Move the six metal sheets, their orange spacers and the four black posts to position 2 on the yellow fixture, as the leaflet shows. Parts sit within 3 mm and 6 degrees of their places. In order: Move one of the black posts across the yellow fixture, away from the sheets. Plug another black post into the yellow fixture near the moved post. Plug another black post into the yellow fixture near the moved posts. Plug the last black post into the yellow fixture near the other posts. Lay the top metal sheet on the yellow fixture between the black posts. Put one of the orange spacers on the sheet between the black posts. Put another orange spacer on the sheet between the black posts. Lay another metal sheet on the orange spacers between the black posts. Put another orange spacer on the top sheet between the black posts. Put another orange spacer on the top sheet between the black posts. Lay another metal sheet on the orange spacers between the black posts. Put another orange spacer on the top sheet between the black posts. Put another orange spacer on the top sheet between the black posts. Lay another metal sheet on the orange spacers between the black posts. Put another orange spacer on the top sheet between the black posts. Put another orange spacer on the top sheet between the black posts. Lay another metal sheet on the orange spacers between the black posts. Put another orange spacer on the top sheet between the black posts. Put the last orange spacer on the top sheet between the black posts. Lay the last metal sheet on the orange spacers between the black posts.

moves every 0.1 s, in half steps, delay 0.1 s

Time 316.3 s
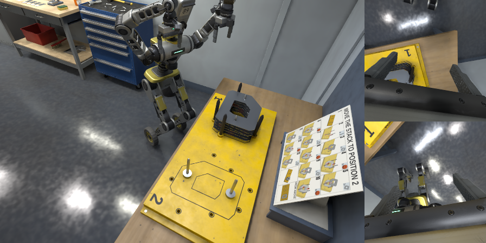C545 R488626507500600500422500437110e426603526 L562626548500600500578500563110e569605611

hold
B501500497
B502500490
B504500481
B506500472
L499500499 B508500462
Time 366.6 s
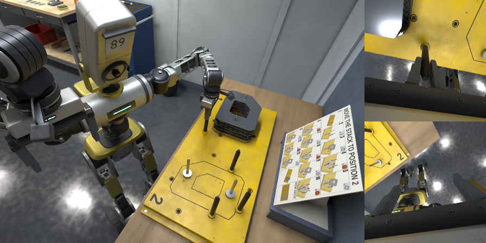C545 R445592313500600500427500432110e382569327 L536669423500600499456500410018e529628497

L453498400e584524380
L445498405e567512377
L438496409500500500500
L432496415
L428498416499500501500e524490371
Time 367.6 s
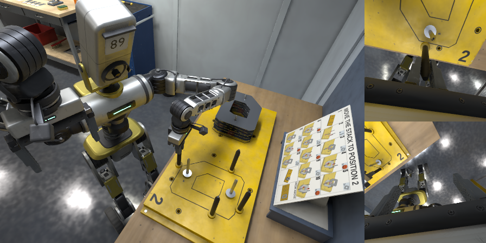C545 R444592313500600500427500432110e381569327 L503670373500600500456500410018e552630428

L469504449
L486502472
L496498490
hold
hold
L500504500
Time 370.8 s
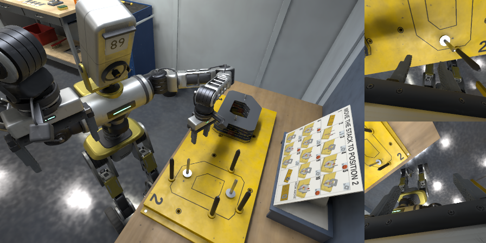C545 R444592313500600500427500432110e382570327 L527662387500600500420500440055e552626452

L581500564501536499500
L581500564501538501504
L583500564501538501500
L582500565501538499503
L581500564501538499500
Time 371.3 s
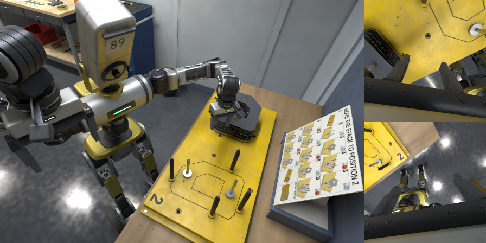C545 R444592313500600500427500432110e382570327 L549662405499600501404500470063e546629473

L583502564501538499503
L585506565501536499500
L582510565500536500500
L582512565500536500500
L582516565501534499503
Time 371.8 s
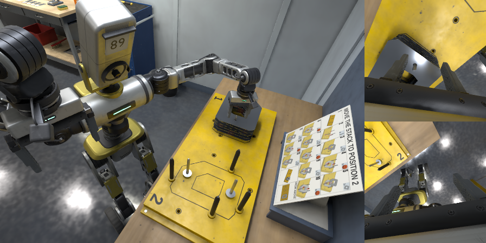C545 R444592313500600500427500432110e382570327 L572663423500600502400499505069e540630483

L583518564501534499500
L582522562501534499500
L581524561500532497500
L568522551500526497500
L547518535500518500500
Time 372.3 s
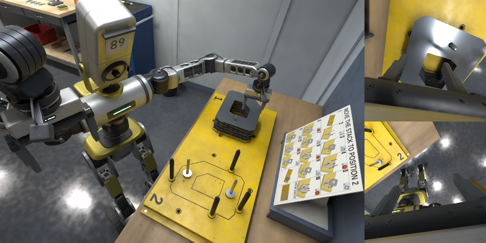C545 R444592313500600500427500432110e382570327 L594668441500600502407500536072e540631484

L527510518500512500500
L511504506
hold
L501500499501500499500
hold
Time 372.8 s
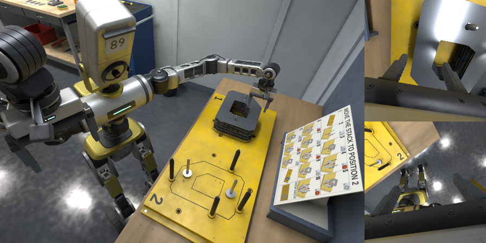C545 R444592313500600500427500432110e382570327 L601671447500600501410500545072e541631482

hold
hold
L499510499
L500526497499498499500
L500544500
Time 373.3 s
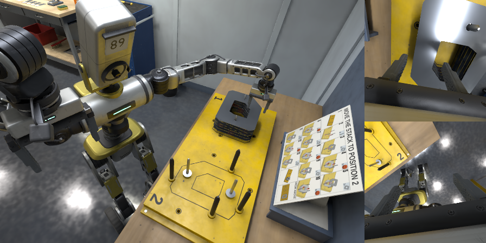C545 R444592313500600500427500432110e382570327 L601672446501600502410500544072e541632482

L500552500
L500544500
L500530500
L500514500
hold
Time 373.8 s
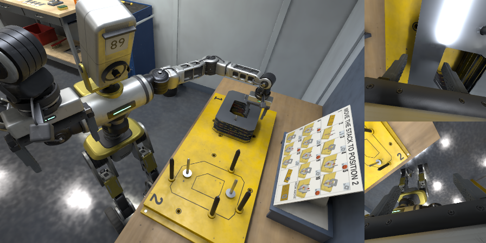C545 R444592313500600500427500432110e382570327 L601683446501600502410500544072e540633484

hold
L500500500500500500468
hold
hold
hold
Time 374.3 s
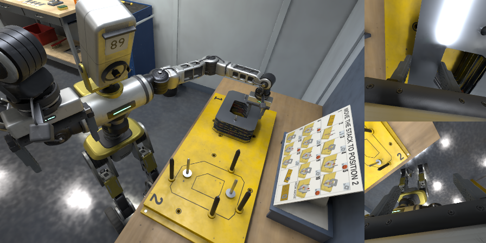C545 R444592313500600500427500432110e382570327 L601683446501600502410500544054e540633484

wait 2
L500480500
L499456499
L494428494500498500500
L490410484500492500500
L475422466499480501500
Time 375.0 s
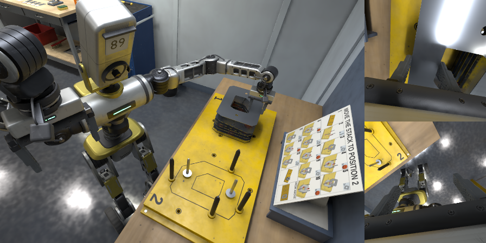C545 R445592313500600500427500432110e382570327 L601672445502600501409501542054e540632483

L462450448500468503500
L456476439500462503500
L455490438499462501500
L453496439499462501500
L453498436499462504500
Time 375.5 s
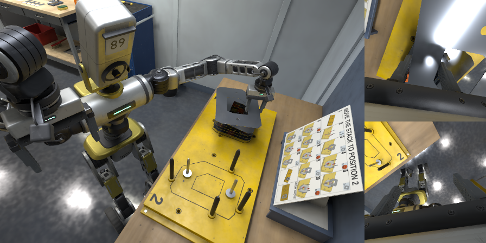C545 R445592313500600500427500432110e382570327 L590662431501600500401501511054e542631480

L453500436499462504500
L455500438499462501500
L455500438500462500500
L455500438500462503500
L455498438500462503500e516498470
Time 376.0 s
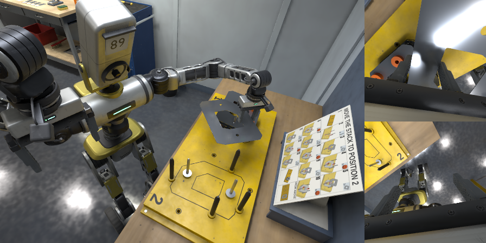C545 R444592313500600500427500432110e382570327 L578662413500600500403500474054e546632474

L455498438499464501500e516496467
L455498438500462500500e516500462
L453500439500462500500e516502456
L455500438499462501500e514500455
L456500439499462501500e513494453
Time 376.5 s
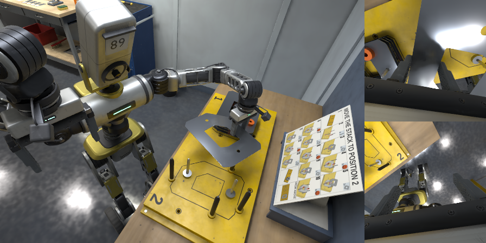C545 R444592313500600500427500432110e382570327 L565662396501600500419501441054e550632463

Re499498499 L455502438499462501500e510486453
L455506438499462501500e509492452
L456508439499462501500e507496448
L459510442499464501500e504486451
L466510455499474501500e501482465
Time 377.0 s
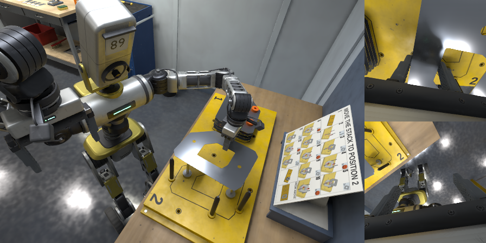C545 R445592313500600500427500432110e382570327 L553664379501600500446500416054e553630450

L477506472499482501500e501496476
L490502487e500500486
hold
L500500500
L499496499499500501500
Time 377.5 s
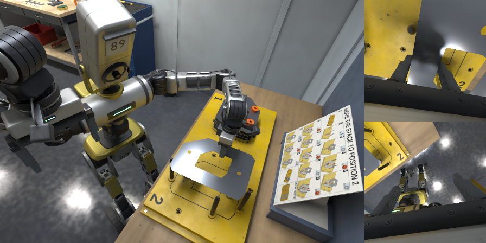C545 R445592313500600500427500432110e382570327 L549665373500600500455500410054e553628444

L500502500
L500514500
L501528499501498501500
L501544499
L500554500
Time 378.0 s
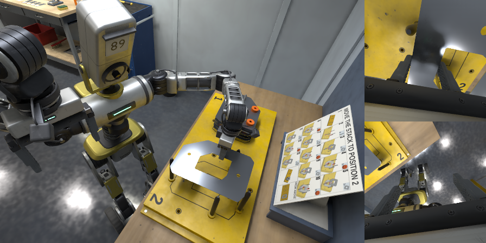C545 R444592313500600500427500432110e382570327 L549669373500600500456500410054e553629444

L499554501
L500552500
L500566500
L500582500
L500584500
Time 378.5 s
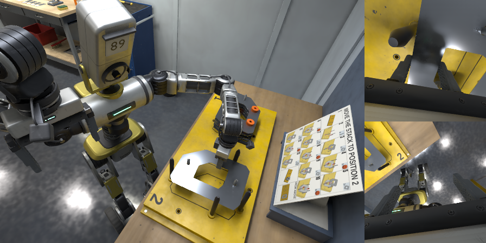C545 R444592313500600500427500432110e382570327 L549687373500600501456500410054e553636445

L500574500
L500554500
L500532500499500499516
L499514501
hold
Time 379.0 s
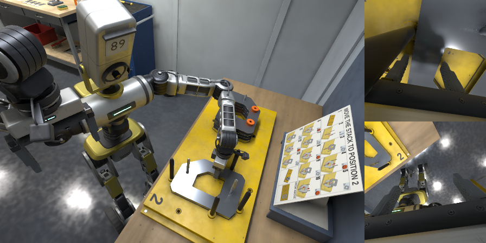C545 R444592313500600500427500432110e382570327 L549702373500600500456500410070e552642445

hold
L500500500
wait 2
L500482500
L500460500
L501430499
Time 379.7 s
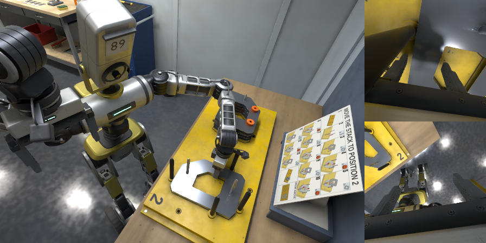C545 R445592313500600500427500432110e382570327 L549700373500600500456500410070e552642445

L500406500e503462497
L500394500e503454494
L501392501500500500503
L507398510500502500500
L517408523499504499493
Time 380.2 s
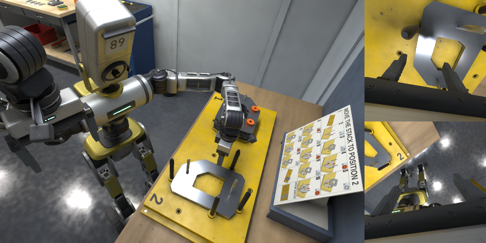C545 R444592313500600500427500432110e382570327 L549673374500600500456500410073e553632445

L537438548496510496500
L555470572492516492497
L565490585490518490500
L565498588490518490497
L564500586492518489500
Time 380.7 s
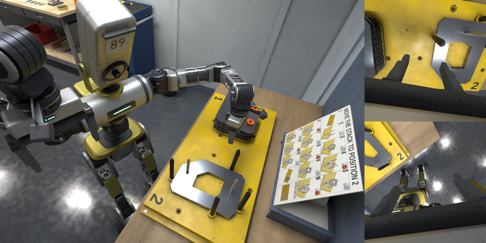C545 R445592313500600500427500432110e382570327 L562662391506600492445497416060e550629460

L564500586493518490500
L565504585493518490500
L565508585490518490497
L562512585490518490500
L562518585493516490500
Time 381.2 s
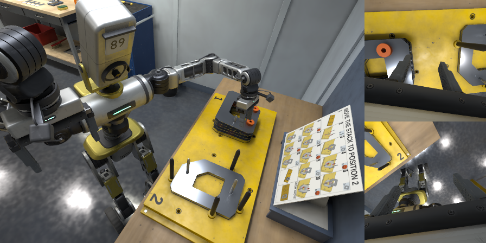C545 R444592313500600500427500432110e382570327 L580663415513597482431496427057e540630483

L561524581493516490500
L556528576492514492500
L542524559494510494500
L527518538497508494503
L514508517
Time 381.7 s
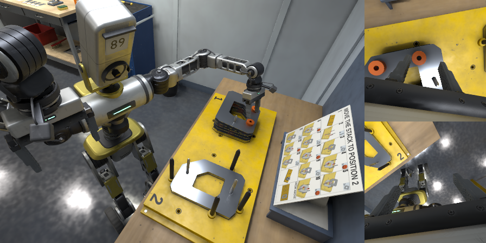C545 R444592313500600500427500432110e382570327 L594669434517595474423497437057e531630494

L504502504500500500496
hold
L500500500
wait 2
L499514499501500499500
L499532499
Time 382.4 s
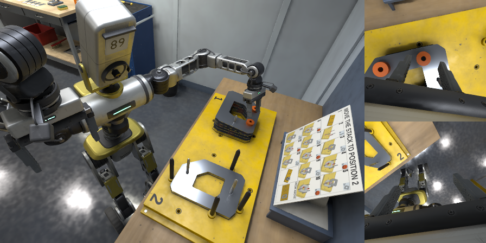C545 R444592313500600500427500432110e382570327 L595670435518595473422497437056e530630495

L500552500
L500564500e497506506
L500554500e499506504
L500534500e499502501
L500516500e500500503
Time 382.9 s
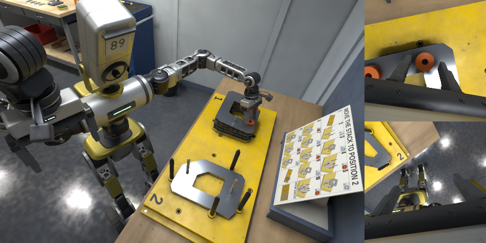C545 R445592313500600500427500432110e382570327 L595683435518595474422498437056e530631496

hold
L500500500
L500500500500500500470
hold
hold
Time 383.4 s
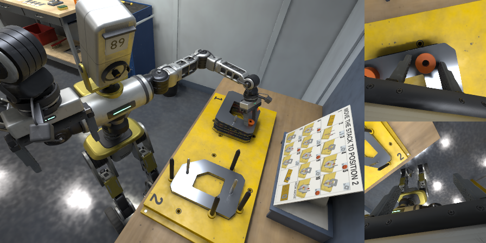C545 R444592313500600500427500432110e382570327 L595685435518595474422498437045e530631496

hold
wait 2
L500482500
L499460499
L497430492
L492412480
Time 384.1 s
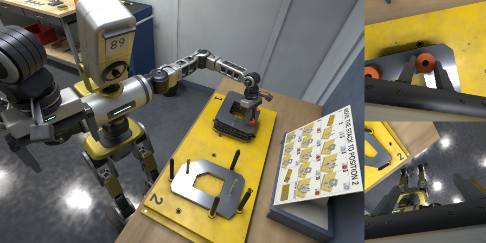C545 R445592313500600500427500432110e382570327 L595681435518595474422498437037e529630496

L480416455499502499500
L472434429499504499500
L465458411499506499500
L462480402497506497500
L459492400497506497500
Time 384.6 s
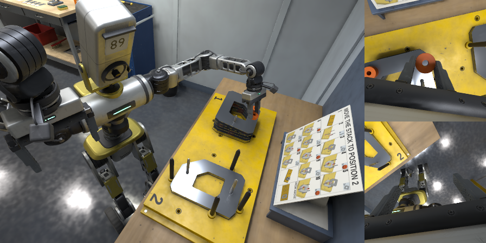C545 R444592313500600500427500432110e382570327 L589662421519594473420498440037e535630490

L458498398496506499500
L458500398496506499500e533496445
L458500398497506497500e533494439
L459500400497506497500e533496431
L459500400499506499500e531500426
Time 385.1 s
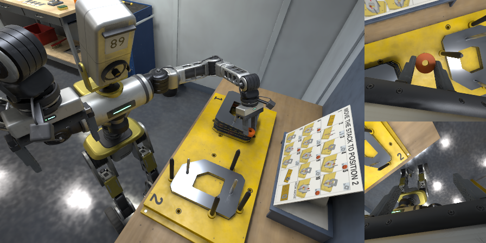C545 R445592313500600500427500432110e381569327 L577660393520593469417499444037e545630475

L460500398497506497500e527494422
L458500398497506497500e523494418
L458498398496506499500
L459504400496506499500
L460520407497506497500
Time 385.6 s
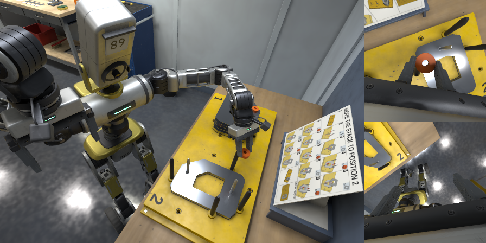C545 R444592313500600500427500432110e382570327 L566660364519592466414499449037e552629453

L468538419499506499500
L480544449
L492540480
L499522496499500499500
hold
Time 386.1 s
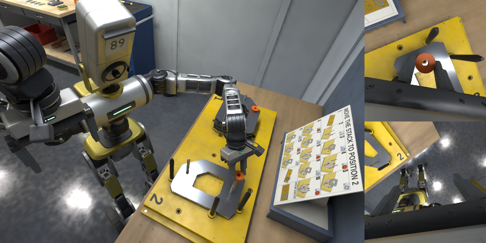C545 R444592313500600500427500432110e382570327 L559669347519592465412499452037e553632437

hold
L499512501
L500524503
L501534501
L500544500
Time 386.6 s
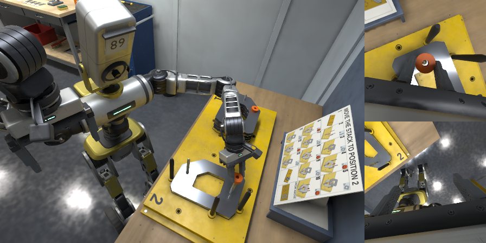C545 R444592313500600500427500432110e382570327 L559673347519591464412500452037e553634438

L500564500
L500580500
L500582500
L499576501
L499554501
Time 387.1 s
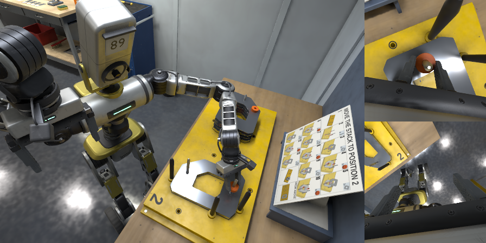C545 R445592313500600500427500432110e382570327 L559691347519591464412500452037e552641438

L500534500499500499515e499508501
L500514500
hold
hold
L500500500
hold
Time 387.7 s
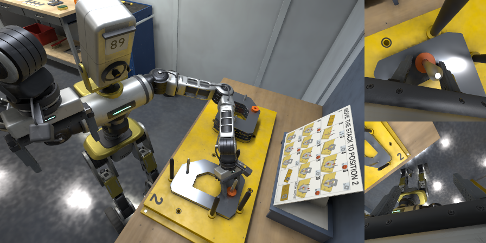C545 R444592313500600500427500432110e382570327 L559699347520591464412500452052e552644439

hold
L500484500
L500462500
L500430500
L500408500
L500398500
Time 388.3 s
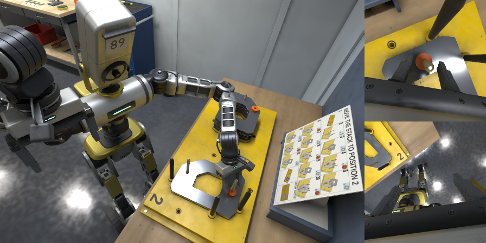C545 R444592313500600500427500432110e382570327 L559688347520591464412500452052e552641439

L500398503
L507404516501502501500
L516416533501504501500
L527444561501506501500
L535474583501508501500e496490581
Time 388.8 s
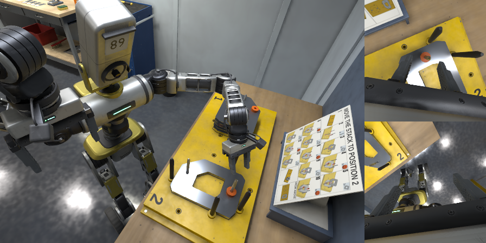C545 R444592313500600500427500432110e382570327 L561663352519591464411500454052e553631441

L541492595501508504500e489496593
L541500598501508504504
L541502598501508501500
L540500596501510501500
L540502596503510503500
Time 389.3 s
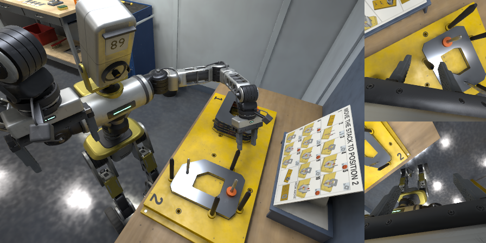C545 R444592313500600500427500432110e382570327 L572661379514592463408498461056e549630464

L542502596503508503500
L542500596503508503500
L541500598503508503503
L540500596500508503500
L540502596500508503496
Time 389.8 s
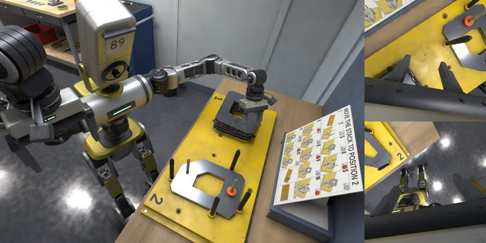C545 R444592313500600500427500432110e382570327 L583661405508593464405496469059e541631482

L541504598503510503500
L542506596503510503500
L541510595501508501500
L540514596501508501500
L540516596501508501500
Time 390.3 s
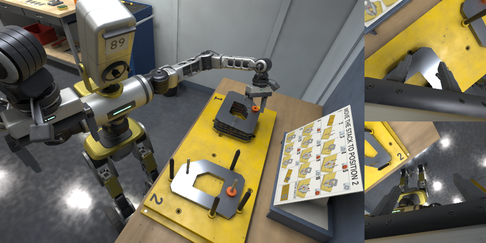C545 R444592313500600500427500432110e382570327 L594663432503593464403494477055e535630490

L541520595501508501500
L540522593503506500500
L537524585503506500500
L528520565501506501500
L518514544
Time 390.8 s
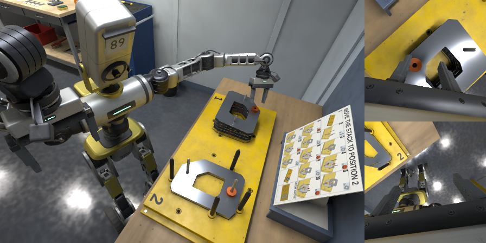C545 R444592313500600500427500432110e382570327 L605668457499593464402493484055e535630490

L508506520
hold
L500500500
hold
L501502501
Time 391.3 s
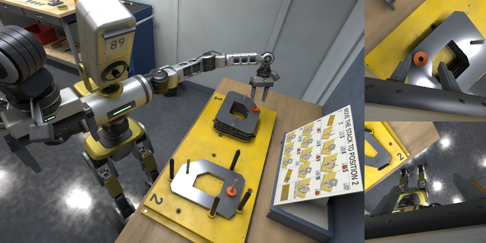C545 R444592313500600500427500432110e382570327 L606670461499593465401493485055e537631488

L504514501503500500500
L506530500
L504550499
L503562500
L500552500
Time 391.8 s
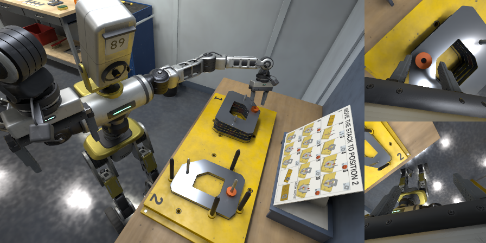C545 R444592313500600500427500432110e382570327 L607678461498594466401493485055e537631488

L500534500
L500516500
hold
hold
L500498500500500500471
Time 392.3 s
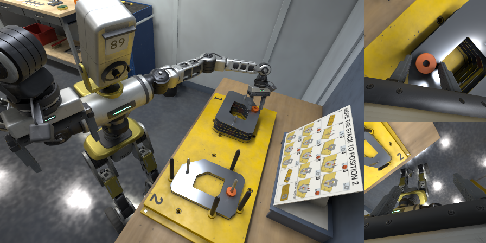C545 R444592313500600500427500432110e382570327 L607685461498594466401493485055e537632488

hold
L500500500
hold
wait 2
L500482500
L500460500
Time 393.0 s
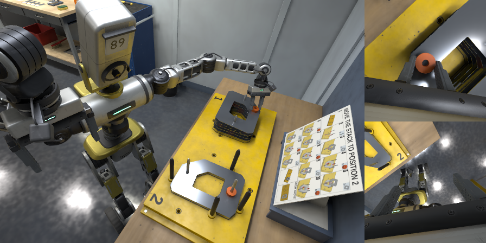C545 R444592313500600500427500432110e382570327 L607684461499594466401493485039e537632488

L499432499
L492414492
L469428469500502500500
L443452443499504499500
L428476431499506499500
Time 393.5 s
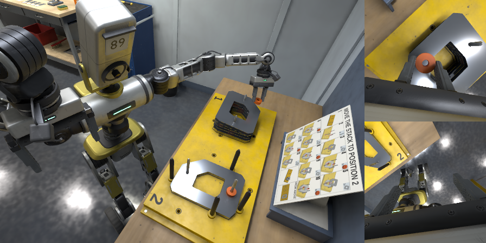C545 R445592313500600500427500432110e382570327 L605667458499594466401493485039e536630489

L422490425497508500500
L422500422497508500500
L422502422497506500500
L421504424497506500500
L421502424494506500500e492504508
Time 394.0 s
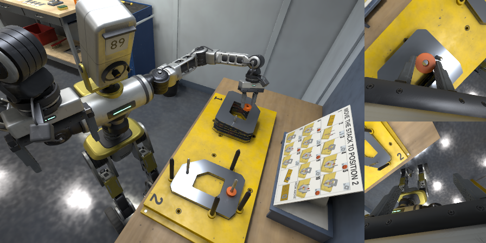C545 R444592313500600500427500432110e382570327 L584664438499594465401495491039e527628498

L424502424494506500500
L424502424497508500500
L422504422497508500500
L422504422497506500500
L422502425497506500500
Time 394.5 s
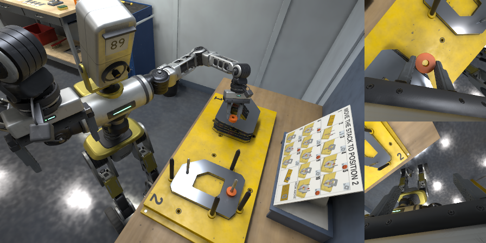C545 R444592313500600500427500432110e382570327 L563664417498593463400497497039e527629498

L424500424497506500500
L424502424499506499500
L424502424499508499500
L424502426497508500500
Re500498500 L424500426497506500500e548506429
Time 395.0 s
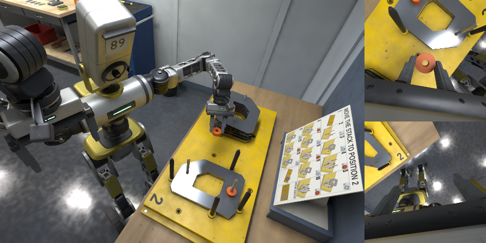C545 R444592313500600500427500432110e382570327 L542665396497592462400498503039e537631487

L424500426496506499500
L425502425497506497500
L424508426499506499500
L431514431497506500500
L452520452497504500500
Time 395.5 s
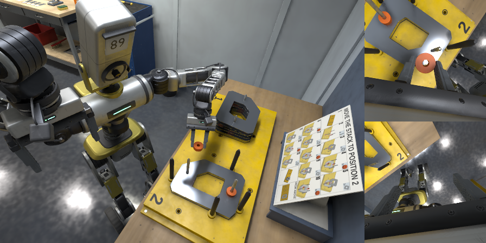C545 R444592313500600500427500432110e382570327 L521666376496592460400500509039e550633462

L473524476
L489516492
L499506499
hold
hold
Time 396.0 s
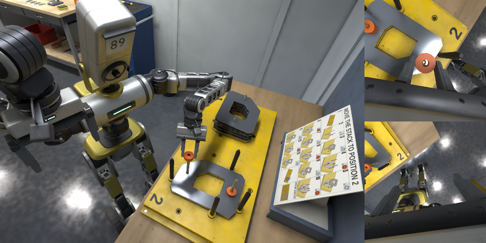C545 R444592313500600500427500432110e382570327 L514670369495591459401500511039e552636452

L501510501
L501522501
L501536501
L501546501
L500564500
